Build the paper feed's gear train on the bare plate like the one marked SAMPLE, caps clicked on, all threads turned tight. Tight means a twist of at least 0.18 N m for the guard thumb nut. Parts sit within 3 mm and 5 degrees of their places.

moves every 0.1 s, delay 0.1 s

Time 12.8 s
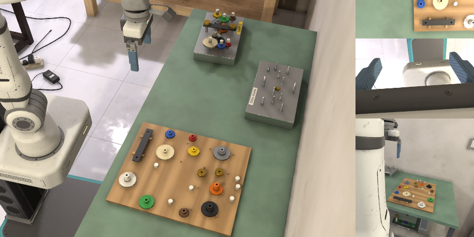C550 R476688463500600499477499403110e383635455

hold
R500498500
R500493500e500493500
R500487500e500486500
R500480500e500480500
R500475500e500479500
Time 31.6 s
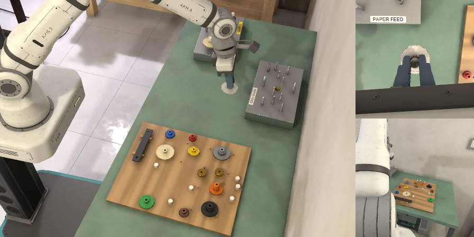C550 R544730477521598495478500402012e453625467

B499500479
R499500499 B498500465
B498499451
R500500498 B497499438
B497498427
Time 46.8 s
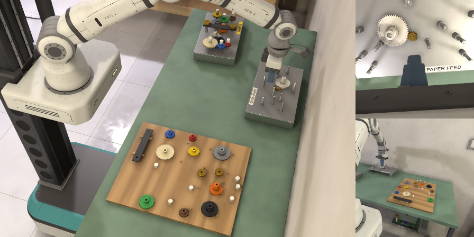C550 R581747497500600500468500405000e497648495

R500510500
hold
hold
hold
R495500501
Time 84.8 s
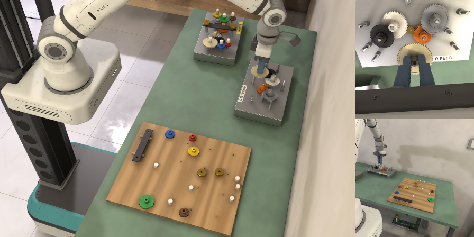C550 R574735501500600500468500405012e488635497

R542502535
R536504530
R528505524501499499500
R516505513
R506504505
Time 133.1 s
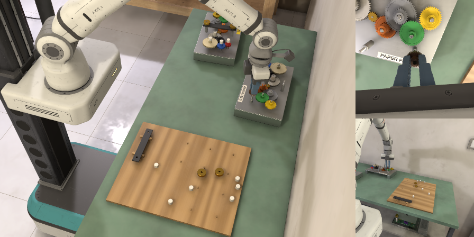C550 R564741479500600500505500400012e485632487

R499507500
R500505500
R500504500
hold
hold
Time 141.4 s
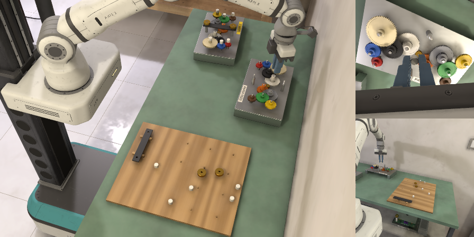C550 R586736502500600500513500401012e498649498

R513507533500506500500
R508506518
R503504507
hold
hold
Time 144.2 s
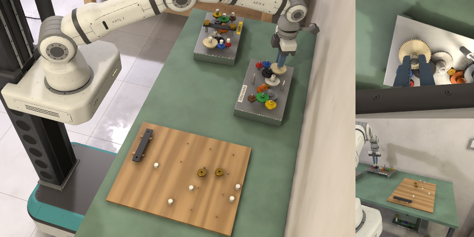C550 R592744516500600500505500400012e503662506

hold
hold
R499501500
R499503500500500500510
R500503500500500500506
hold
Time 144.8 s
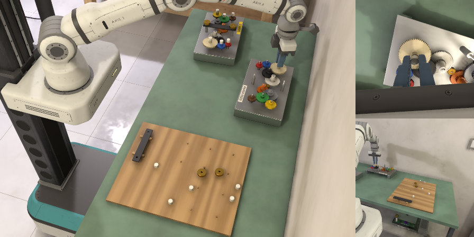C550 R592744516500600500505500400012e503662506

hold
R499498500
R499492500
R500487500
R500489500
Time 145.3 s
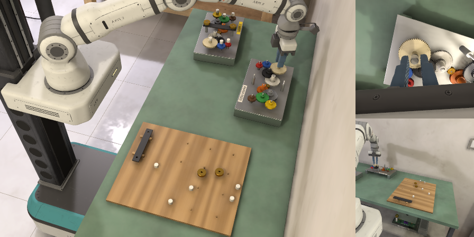C550 R592742516500600500505500400018e503661506

hold
hold
R500500500500500500482
hold
hold
hold
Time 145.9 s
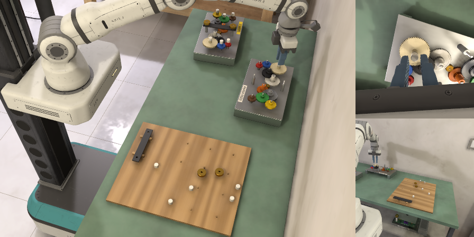C550 R592741516500600500505500400015e502661505

hold
hold
hold
hold
R500504500
R500508500
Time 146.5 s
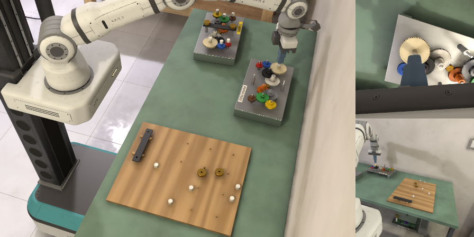C550 R592741516500600500505500400000e502661505

R500511500
R500512500
R499517500
R499522500
R500522500
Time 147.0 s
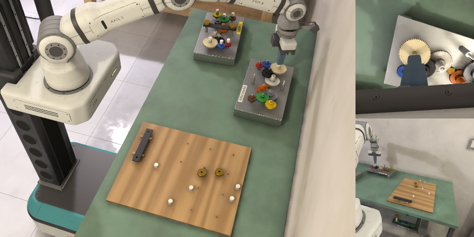C550 R592742516502600500505500400000e503661506

hold
hold
R499510500
R499499500500500502519
R499497500
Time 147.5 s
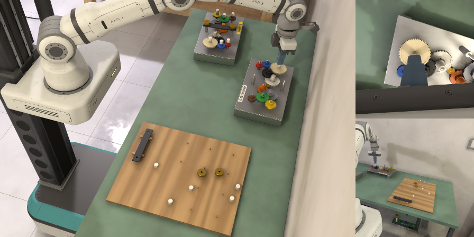C550 R592742516501600500505500400000e503662506

hold
R500498500
hold
hold
hold
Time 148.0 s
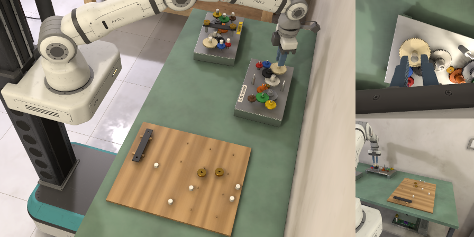C550 R592742516500600500505500400019e502661505

R500503500
R500507500
R500507500
R499504500
hold
hold
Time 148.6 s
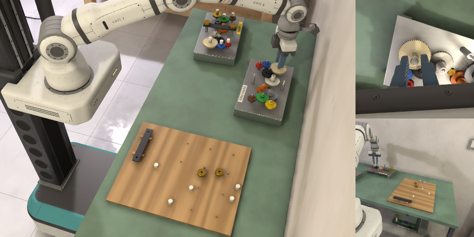C550 R592744516500600500505500400019e503662505

hold
R500500500500500500481
hold
hold
hold
hold
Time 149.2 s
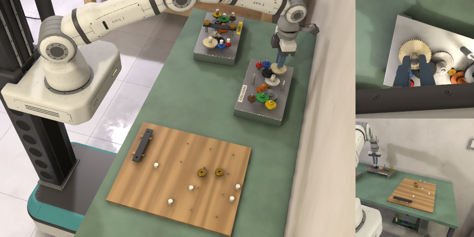C550 R592744516500600500505500400013e503662506

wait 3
R500499500
hold
R500498500
hold
hold
R500498500500500500510
hold
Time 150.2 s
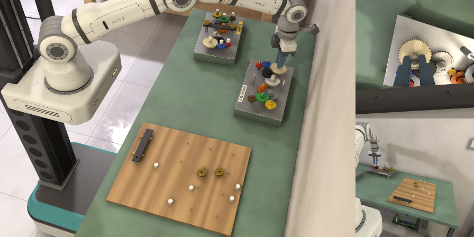C550 R592744516500600500505500400012e503662506

hold
hold
hold
hold
R499487499
R497476495
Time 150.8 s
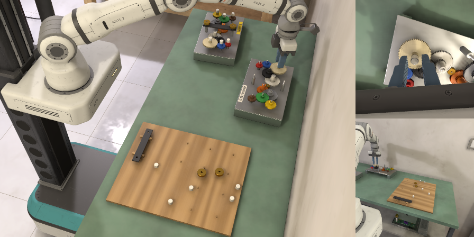C550 R592743516500600500505500400022e503662506

R491475478
R484484460
R480493448
R479499445
R478502445500500500500
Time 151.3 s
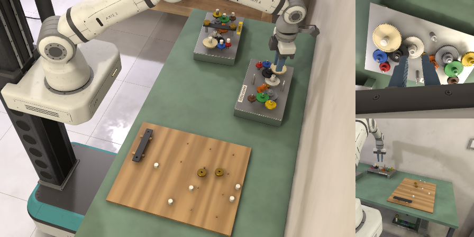C550 R585735500500600500505500400022e498650498

R478502445
R478501445
R478502445
R478503445
R478505445
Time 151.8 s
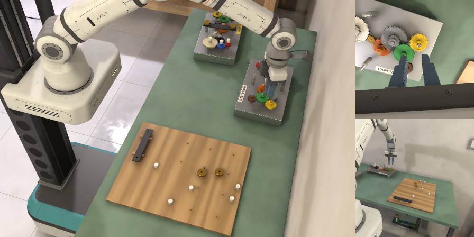C550 R574736471500600500505500400022e491639484

R479507446
R479511446
R479513446
R478515447
R479515447
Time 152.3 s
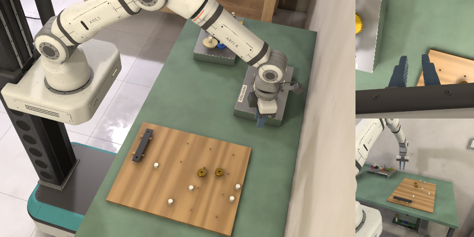C550 R563741443500600501505501400022e486637470

R479515447
R479514447
R478514447
R479514447
R480514449
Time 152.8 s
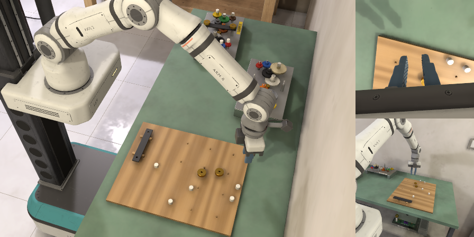C550 R552748419500600501505501400022e483641455

R484511460
R488508472
R495503486
R498501495
hold
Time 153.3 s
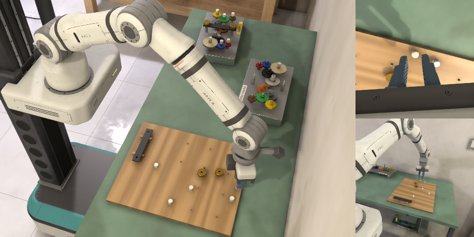C550 R545754401500600501505501400022e480646445

hold
hold
R500506500
R500512500
R500515499
R500512499
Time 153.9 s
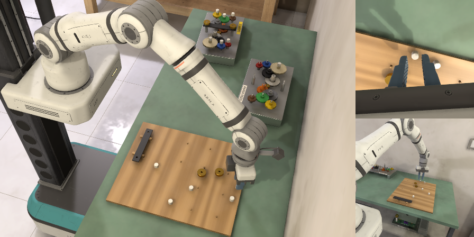C550 R545756401500600500505500400022e481647445

R499508500
R500504500
hold
R500500500
R500499500500500499478
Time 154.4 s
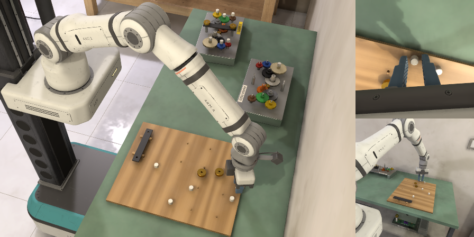C550 R545760400500600500505500400022e482649444

hold
R499500500
hold
hold
hold
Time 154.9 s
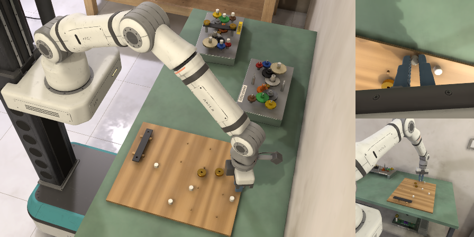C550 R545760400501600500505500400012e482649444

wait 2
R500489500
R500477503
R504466513
R507465526
R512473539
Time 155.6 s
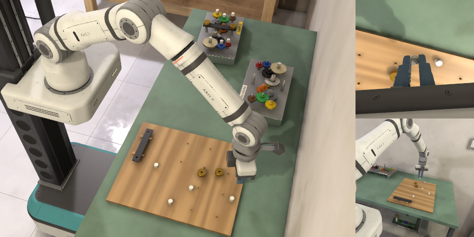C550 R546750404501600500505500400012e480644446

R514484548
R516490552
R516490552
R515490552
R515490553
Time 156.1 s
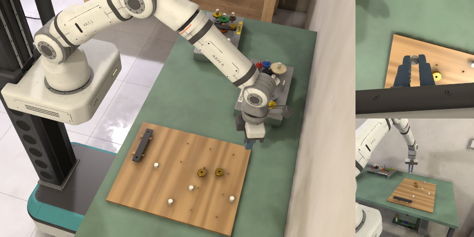C550 R554742428500600500505500400012e481635460

R516490553
R516490553
R516490552
R515491552
R515493553
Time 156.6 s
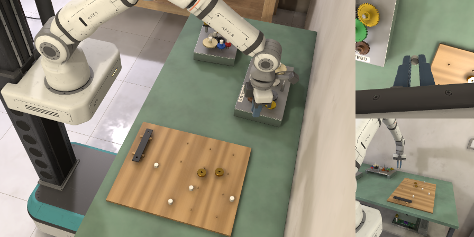C550 R562737455501600500505500400012e483632474

R516495553
R516498553
R515499553
R516500553
R516500553
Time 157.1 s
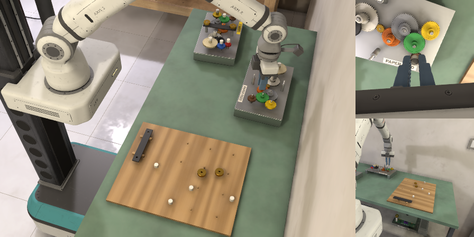C550 R570735483501600500505500400012e487634487

R516501553
R516500553
R515501553
R515503551
R512505544
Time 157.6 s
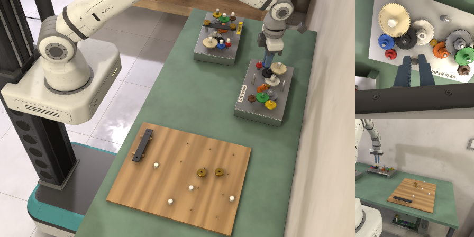C550 R578736507501600500505500400012e492641501

R509507534
R505505518
R502504506
hold
R500501499500500501500
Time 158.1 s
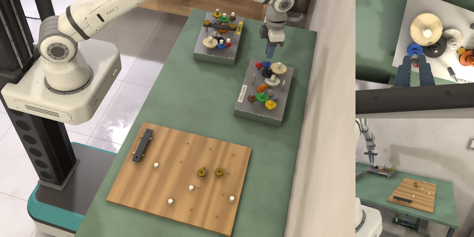C550 R582739522501600500505500400012e496648508

hold
R500500500
hold
R499504500
R500509500
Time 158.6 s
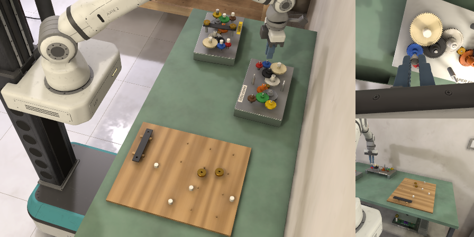C550 R583739522500600500505500400012e496649508

R500510500
R500508500
R500507500
R500506500
R500504500
